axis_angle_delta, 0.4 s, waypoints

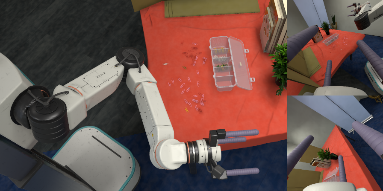R 363 -737 282, 65 -75 -13, -76 -63 -19, 116. L 664 103 351, -7 -99 -15, -100 6 1, 116. Camera 54 -769 1117, 29 42 -86, 60 -78 -18

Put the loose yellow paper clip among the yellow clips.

right position: 2.7 1.9 -3.1; rotation: 0.79 0.54 -0.30 14.8
left position: 0.0 0.0 0.0; rotation: -0.13 -0.97 -0.19 0.1
